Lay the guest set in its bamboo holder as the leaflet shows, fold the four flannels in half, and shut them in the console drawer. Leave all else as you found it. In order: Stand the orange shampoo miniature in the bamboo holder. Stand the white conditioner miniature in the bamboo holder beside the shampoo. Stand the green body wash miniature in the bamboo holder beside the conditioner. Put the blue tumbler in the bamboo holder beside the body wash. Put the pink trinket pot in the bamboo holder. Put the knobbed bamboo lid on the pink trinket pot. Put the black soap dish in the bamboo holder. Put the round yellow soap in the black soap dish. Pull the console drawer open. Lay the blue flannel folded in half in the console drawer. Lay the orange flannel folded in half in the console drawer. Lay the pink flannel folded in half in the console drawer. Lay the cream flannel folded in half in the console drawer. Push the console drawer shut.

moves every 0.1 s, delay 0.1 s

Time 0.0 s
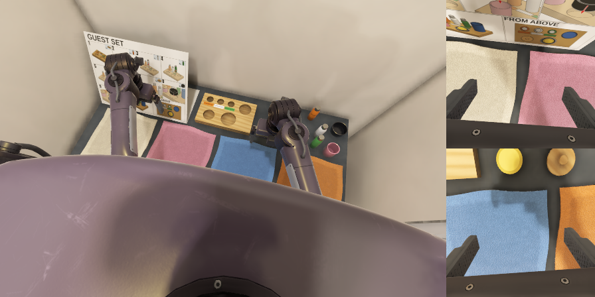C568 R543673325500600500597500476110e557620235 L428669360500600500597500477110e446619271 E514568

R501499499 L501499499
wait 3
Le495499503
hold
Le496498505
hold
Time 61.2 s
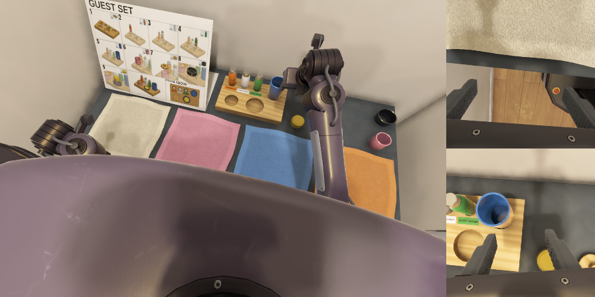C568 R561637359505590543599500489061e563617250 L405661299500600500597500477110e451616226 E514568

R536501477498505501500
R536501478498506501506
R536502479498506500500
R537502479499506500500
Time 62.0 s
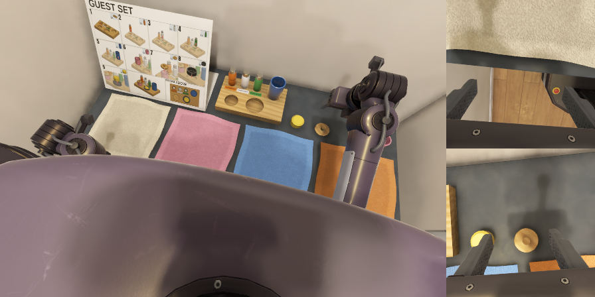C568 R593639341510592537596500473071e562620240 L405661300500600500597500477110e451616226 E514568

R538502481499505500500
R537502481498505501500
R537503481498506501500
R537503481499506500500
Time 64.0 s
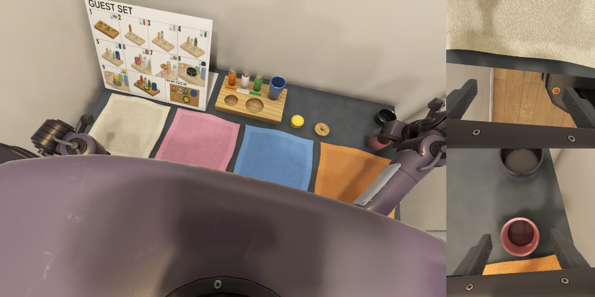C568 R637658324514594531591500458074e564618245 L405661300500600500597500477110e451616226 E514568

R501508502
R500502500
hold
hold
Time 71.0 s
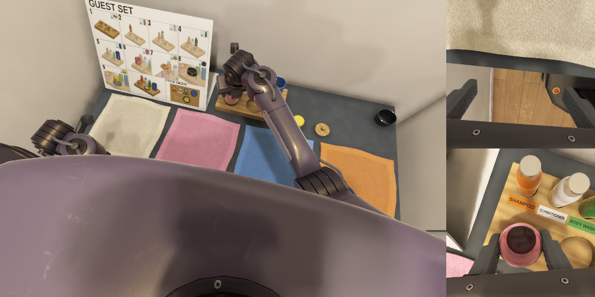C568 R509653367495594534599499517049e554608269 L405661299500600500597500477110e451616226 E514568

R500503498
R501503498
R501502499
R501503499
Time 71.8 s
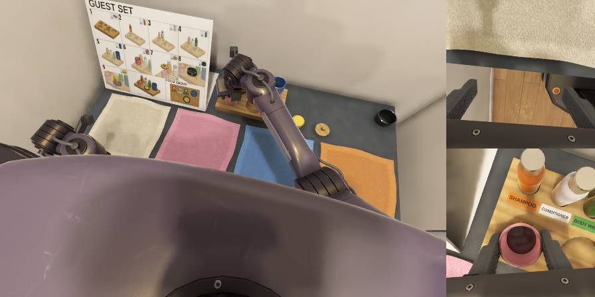C568 R509656367495594534599499517049e554608269 L405661299500600500597500477110e451616226 E514568

R501503499
R501503499
R501503498
R500502498
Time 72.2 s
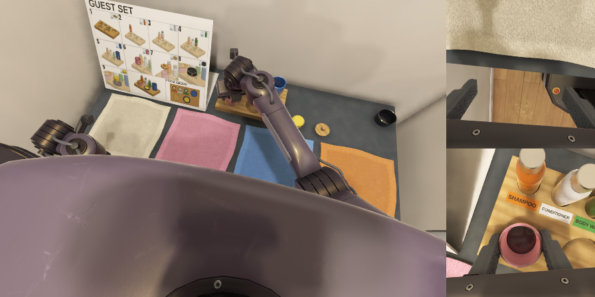C568 R509658367495594534599499517049e554608269 L405661299500600500597500477110e451616226 E514568

R500502499
R500504499
hold
R500499499
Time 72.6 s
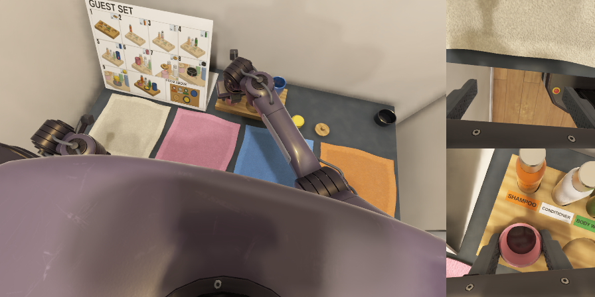C568 R509659367495594535599500517049e554608269 L405661300500600500597500477110e451616226 E514568

hold
hold
hold
hold
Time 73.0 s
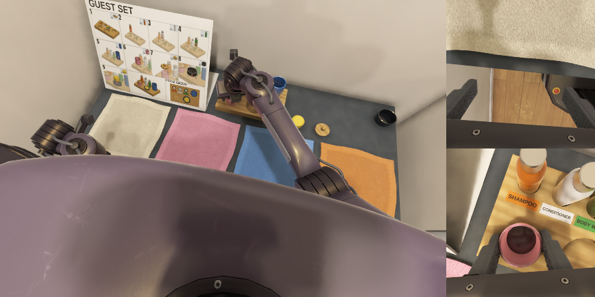C568 R509658367495594534599499517049e554608269 L405661299500600500597500477110e451616226 E514568

hold
R501499499500500500513
hold
hold
hold
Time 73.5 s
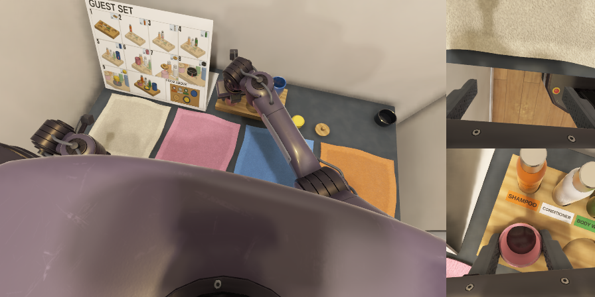C568 R509658367495594534599499517053e554608269 L405661299500600500597500477110e451616226 E514568

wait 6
R501499498
hold
hold
hold
R501492496
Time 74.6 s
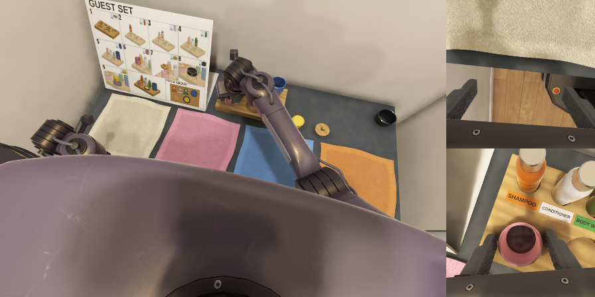C568 R509658367495594534599499517062e554608269 L405661299500600500597500477110e451616226 E514568

R502483493
R506476489
R511473485
R522478482499501500500
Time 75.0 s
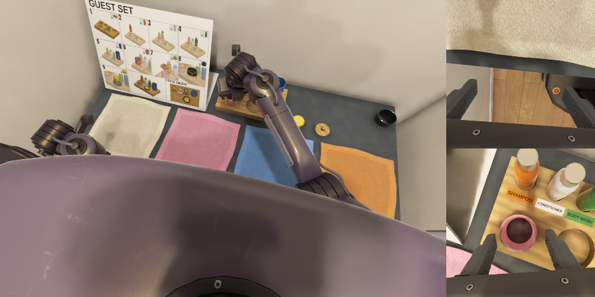C568 R511650363495594535599499517062e555610266 L405661299500600500597500477110e451616226 E514568

R532486481499502500500
R537493481498505501500
R539497481497508501495
R539499481497509500500
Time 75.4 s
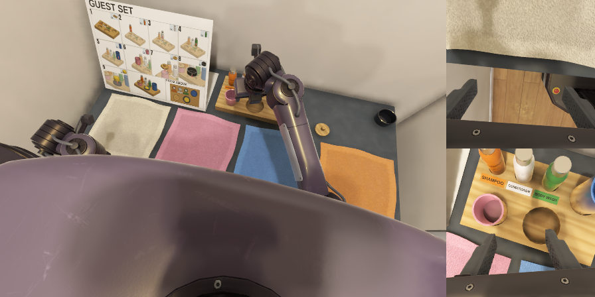C568 R525645355496594533599501511062e555614257 L405661299500600500597500477110e451616226 E514568

R539499482497509500500
R540499483497509500500
R540500484497510500500
R541501486497510500495
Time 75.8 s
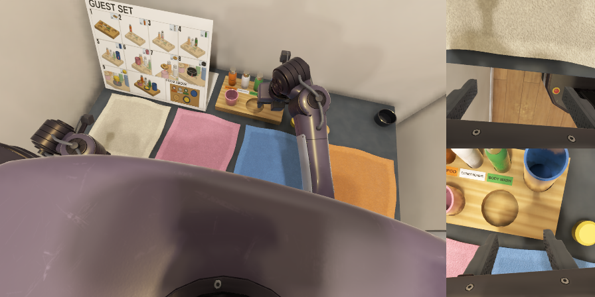C568 R542645348500596529600501497057e556618249 L405661300500600500597500477110e451616226 E514568

R542501488497509500500
R542502488497509500495
R541502489497509500500
R541502489497509500495
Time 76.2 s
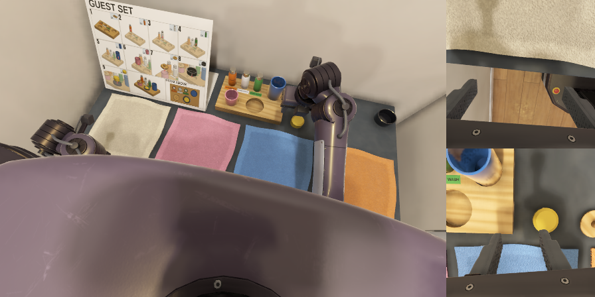C568 R561646343503597524598501482047e557619245 L405661300500600500597500477110e451616226 E514568

R541502489497509500500
R541503488498509500500
R541504489498507500500
R536509490499504500500
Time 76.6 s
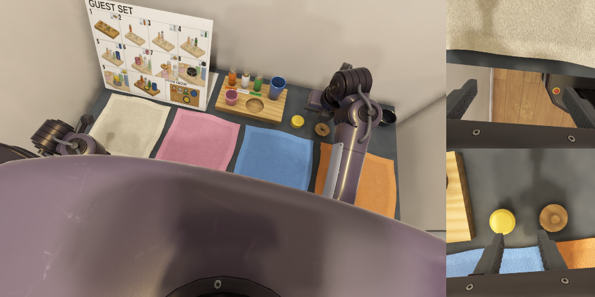C568 R579648339505598519595501469042e559619244 L405661300500600500597500477110e451616226 E514568

R530514492
R521517493500500499497
R512515496
R505508498500500500500
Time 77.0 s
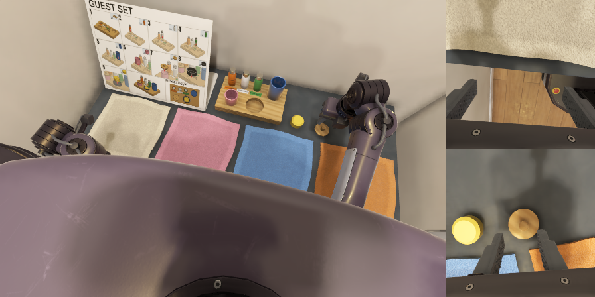C568 R591654336506598518594500467042e561619243 L405661300500600500597500477110e451616226 E514568

hold
hold
hold
R500500499
hold
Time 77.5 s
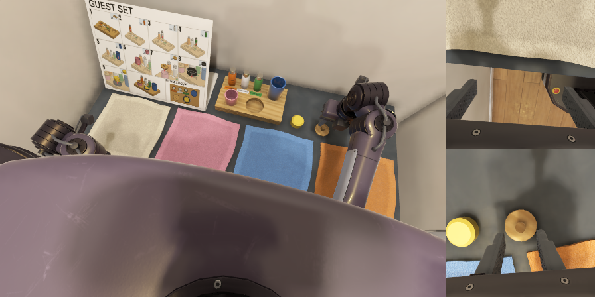C568 R592655336506598518594500467039e562619243 L405661300500600500597500477110e451616226 E514568

hold
R500499499
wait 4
R499500499
hold
hold
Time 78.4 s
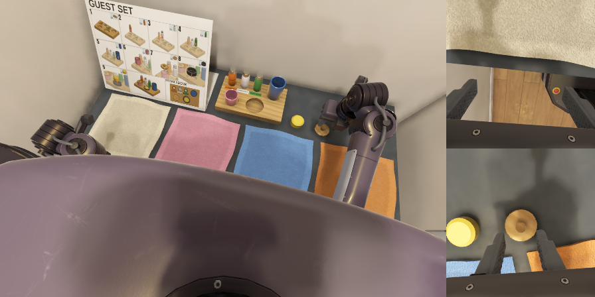C568 R591656336506598518594500467039e562619242 L405661300500600500597500477110e451616226 E514568

hold
R501504500
R501510502
R501513502
R501512502
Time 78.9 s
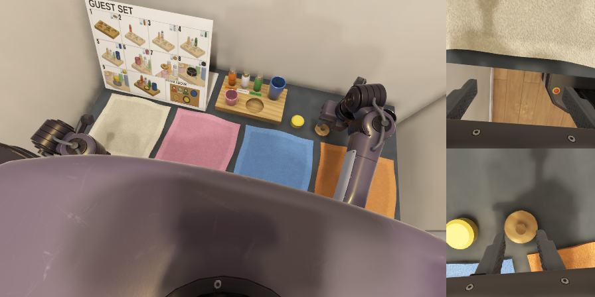C568 R592658336506598518594500467039e563619242 L405661300500600500597500477110e451616226 E514568

R501512501
R501511501
R501506500
hold
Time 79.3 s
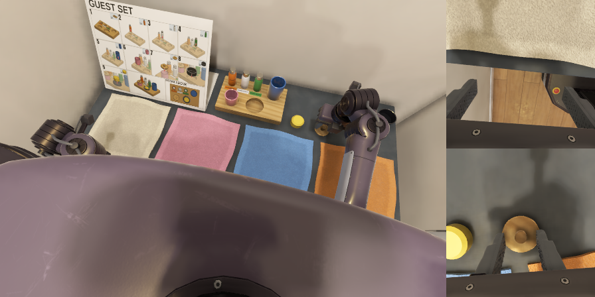C568 R592664337506598518594500467039e565619242 L405661300500600500597500477110e451616226 E514568

hold
R500500499501500499495
hold
R500499499500500500500
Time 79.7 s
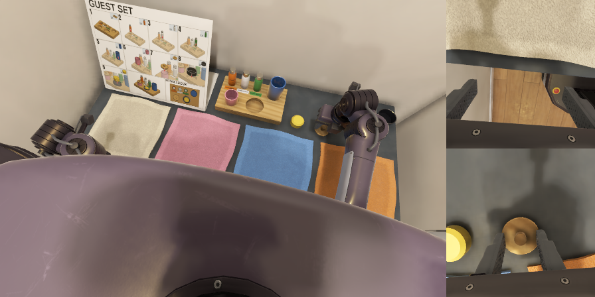C568 R592664338507598519594500467039e565619241 L405661300500600500597500477110e451616226 E514568

hold
hold
R500500499500500500495
hold
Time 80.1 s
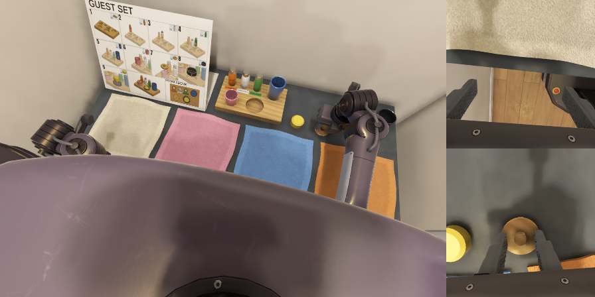C568 R592664338507598519594500467034e565619241 L405661300500600500597500477110e451616226 E514568

R500499499500500500495
hold
R500499499500500500495
hold
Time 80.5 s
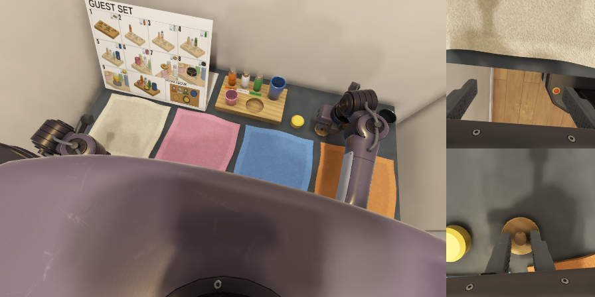C568 R592664338507598519594500467024e565619242 L405661300500600500597500477110e451616226 E514568

R500499499500500500495
hold
R500500499500500500495
hold
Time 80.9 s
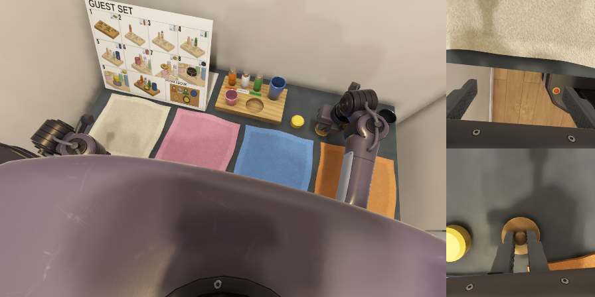C568 R592664338507598518594500467015e565619242 L405661300500600500597500477110e451616226 E514568

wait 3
R500499500
Re505498506
Re508497508
Re508497508
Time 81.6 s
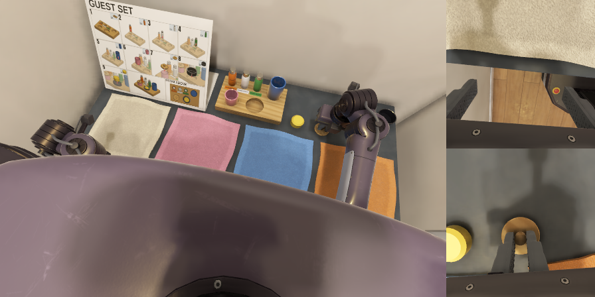C568 R592664338507598518594499467014e566619242 L405661300500600500597500477110e451616226 E514568

Re508497508
Re509497508
Re511496509
Re514495509
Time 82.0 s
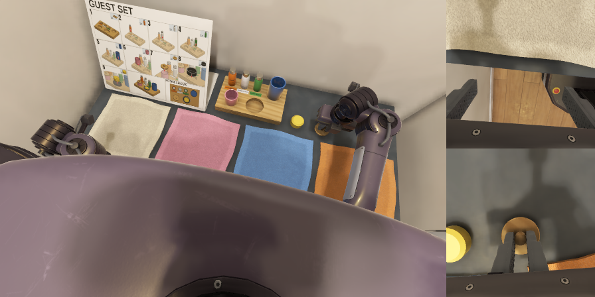C568 R592664338507598518594499467014e570618245 L405661300500600500597500477110e451616226 E514568

Re515495509
Re518494508
Re521493507
Re531489507
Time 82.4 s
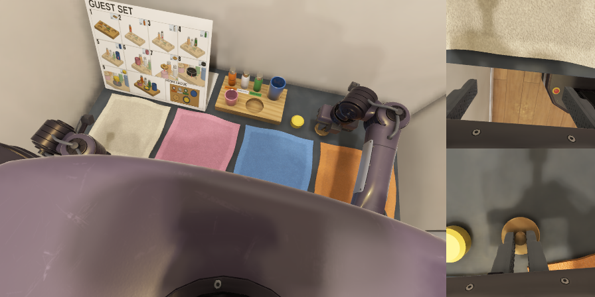C568 R592664338507598519595500467014e575616248 L405661300500600500597500477110e451616226 E514568

R500499499e545484508
Re559477509
Re542480504
Re530483502
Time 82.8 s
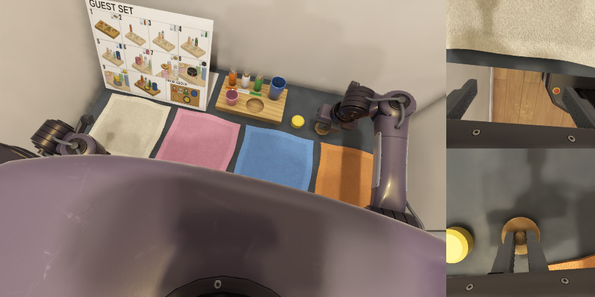C568 R592664338508598519595499467014e588611250 L405661300500600500597500477110e451616226 E514568

R499493499501500500500e544472505
R499484499e563454509
R501477496e555447514
R497470499e541448518
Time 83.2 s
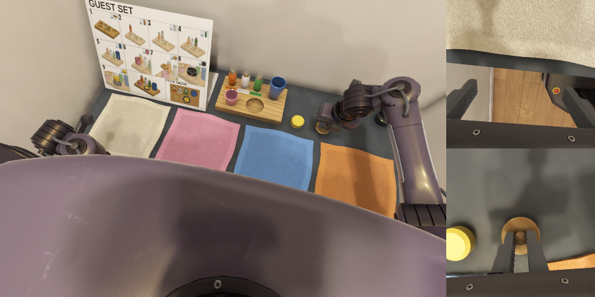C568 R592661338508598520595499468014e603601253 L405661299500600500597500477110e451616226 E514568

R487471501499498501500e526454522
R473476505499495501500e510464526
R463482509500493500500e499473528
R459487510500492500500e492479530
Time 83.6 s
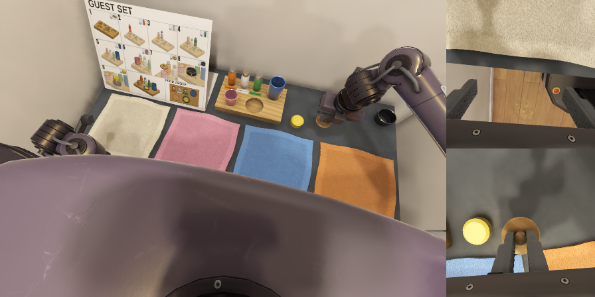C568 R585649339506598519596500471014e615581261 L405661299500600500597500477110e450616226 E514568

R458491511500492500500e488481531
R459493511500493500500e486479531
R459494511500493500500e483479530
R458495511500492500500e480478530
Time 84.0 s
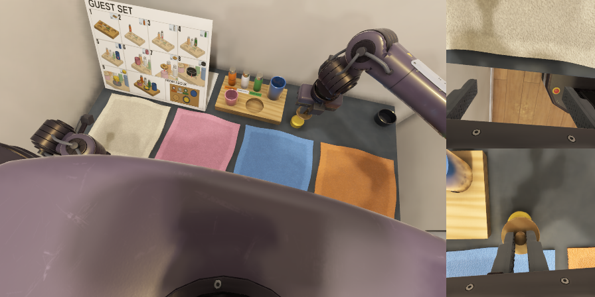C568 R567645344504598520598500482014e611571274 L405661299500600500597500477110e451616226 E514568

R458495512500492500500e477475530
R459495512500493500500e474477528
R459495512501493501500e471487524
R459496512501492501500e470489521
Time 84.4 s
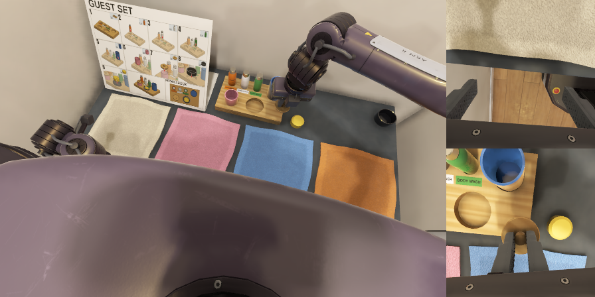C568 R548643349502598520600499494014e600561287 L405661299500600500597500477110e451616226 E514568

R460496513500492500500e465490521
R460496515500493500500e462494519
R461498515500494500500e462499515
R462499516e459499513
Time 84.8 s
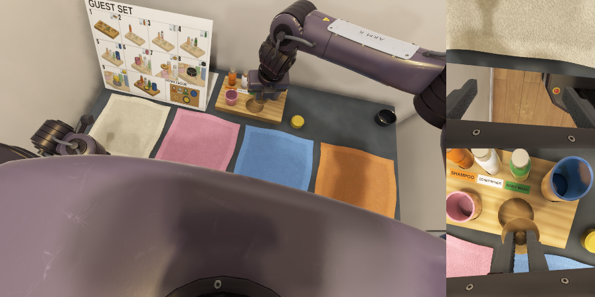C568 R530642356499598520600500505014e586557296 L405661299500600500597500477110e451616226 E514568

R463501516501499500500
R466502516
R474506512
R485511507
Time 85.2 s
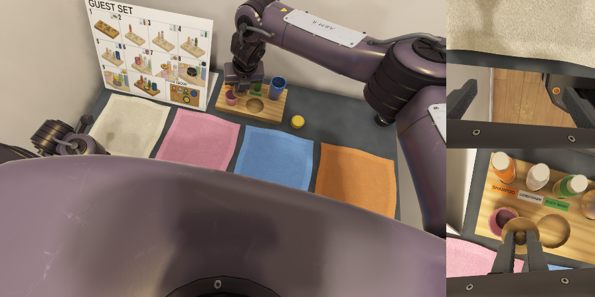C568 R513643363499598520600499509014e567557300 L405661299500600500597500477110e451616226 E514568

R493510503
hold
hold
R501499499
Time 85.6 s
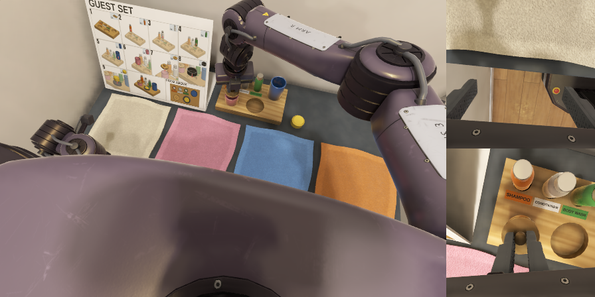C568 R509647365499598520600499509014e560559301 L405661299500600500597500477110e451616226 E514568

hold
hold
R501500498
R500501497
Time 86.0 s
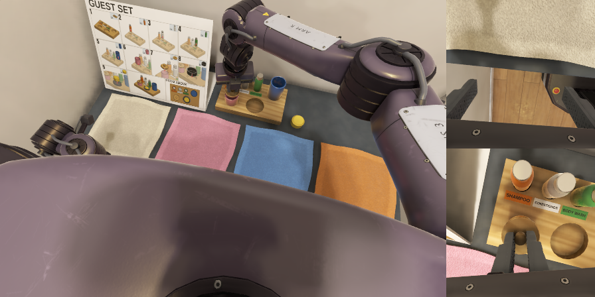C568 R509647365499598520600500509014e560559301 L405661299500600500597500477110e451616226 E514568

R500502497
R500503497
R500503497
R500502498500500501500
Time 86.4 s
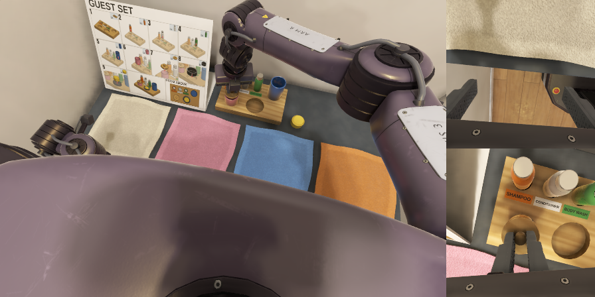C568 R508648365499598520600500509014e560560300 L405661299500600500597500477110e451616226 E514568

R500502499
R501502499
R501502498
R501501499
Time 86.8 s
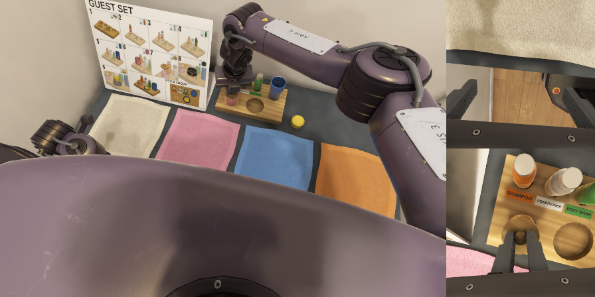C568 R508649365498598520600500509014e560561300 L405661299500600500597500477110e451616226 E514568

R501501499
R501502498
R500502498
R501503498
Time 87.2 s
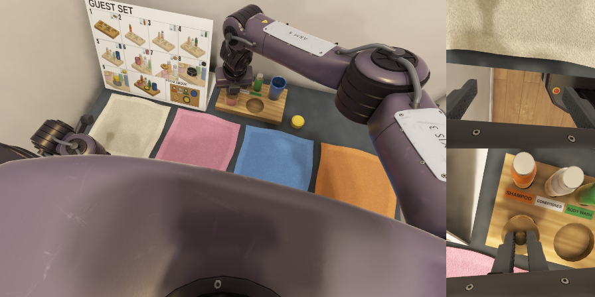C568 R508650365498598520600500509014e560562300 L405661299500600500597500477110e451616226 E514568

hold
R501499499
hold
hold
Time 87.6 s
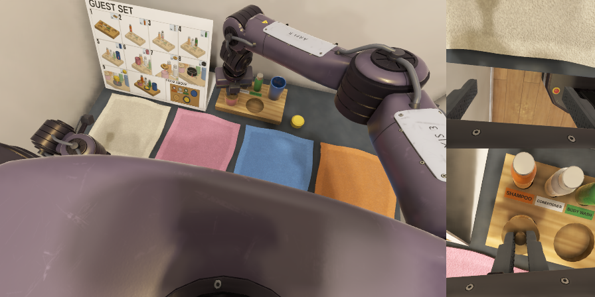C568 R508650365498598520600500509014e560562300 L405661299500600500597500477110e451616226 E514568

hold
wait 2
R500499498500500500514
hold
R501499498
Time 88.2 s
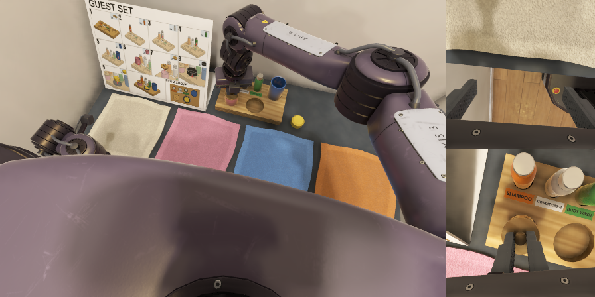C568 R508650365498598520600500508014e559562300 L405661299500600500597500477110e451616226 E514568

hold
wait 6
R501499498
hold
hold
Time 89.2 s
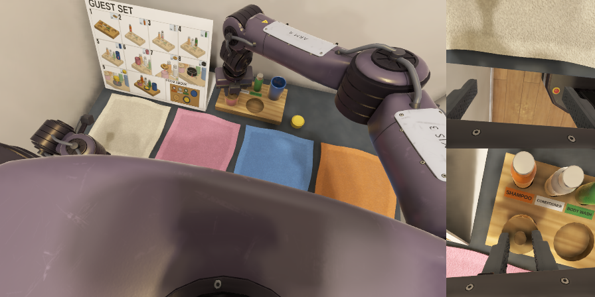C568 R508650365498598520600500509028e560562300 L405661299500600500597500477110e451616226 E514568

R501491497
R503482495
R510476492
R519476488
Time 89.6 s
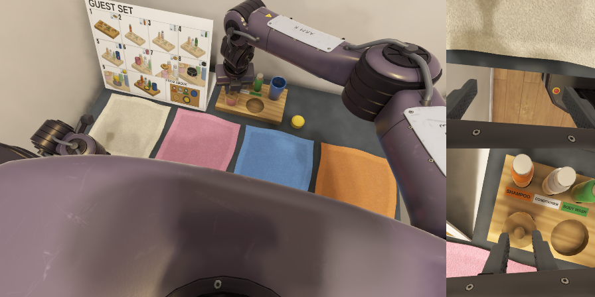C568 R509645363498598520600500509028e562560300 L405661299500600500597500477110e451616226 E514568

R531482486
R539491485
R542496484500503500500e538492491
R543498484500506500508e535487490
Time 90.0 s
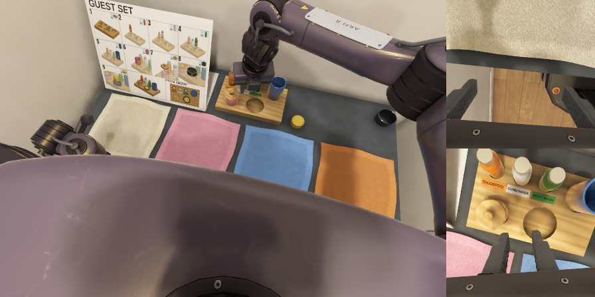C568 R523639358498598520600500508028e578557298 L405661299500600500597500477110e451616226 E514568

R543499485500508500500e534492487
R543500486500508500514
R544500488500508500500
R545500490500508499511
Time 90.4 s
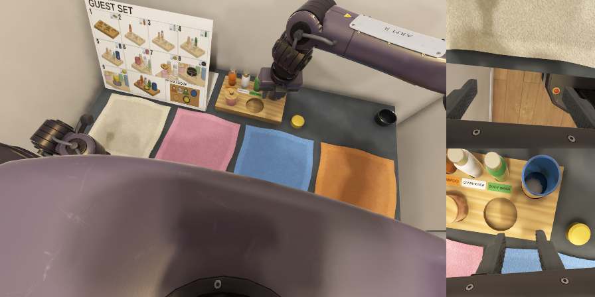C568 R542638353501598521600500496042e595554292 L405661299500600500597500477110e451616226 E514568

R545501492500508499500
R544502494501508500507
R544502494501508500500e522498481
R545502494501508500506e520497481
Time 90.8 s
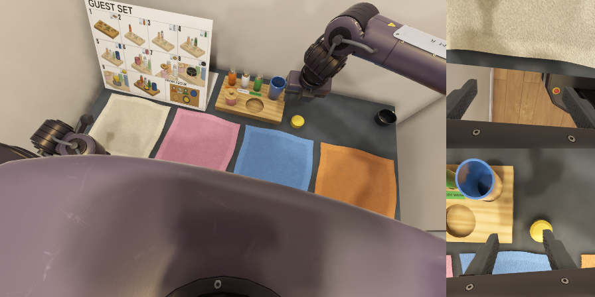C568 R562639350504598521599500484056e607554284 L405661299500600500597500477110e451616226 E514568

R544501494501507500500e519497481
R544502493500507500507
R544501494500508500500
R544502495501508499507
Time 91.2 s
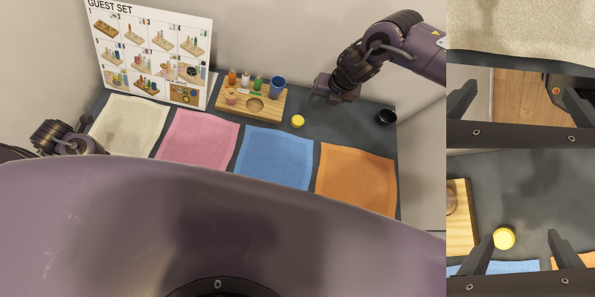C568 R582640348506598521596500472069e616552275 L405660299500600500597500477110e450616226 E514568

R544503495501508499500
R544502495501508500506
R544502495501508500500e508498487
R544503496500508499507e506496490
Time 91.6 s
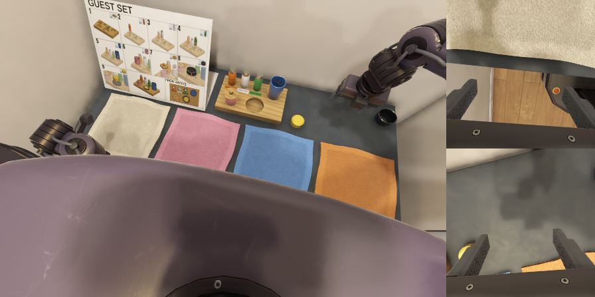C568 R602641347509597522592500460082e622553267 L405661299500600500597500477110e450616226 E514568

R544504497500508499500
R544504498501508500500
R543504498501508500500
R543504498501507499500
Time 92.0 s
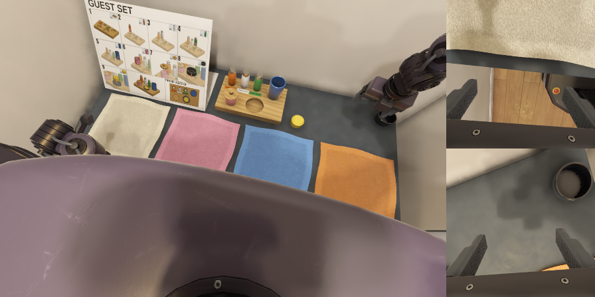C568 R622644346512597521586500449089e624553262 L405661299500600500597500477110e450616226 E514568

R543504499
R542506499500501500500
R538509500
R533513501e492506514
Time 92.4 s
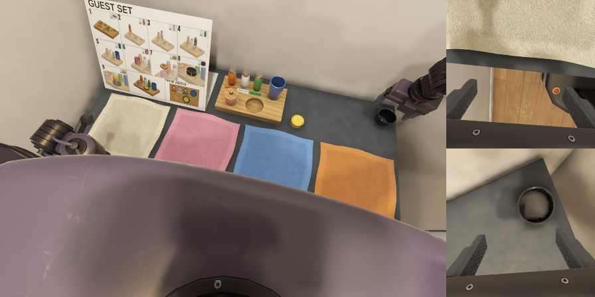C568 R641647346513597520584500445089e624554262 L405661299500600500597500477110e450616226 E514568

R523514502e491506515
R513512502e491507511
R505507500
hold
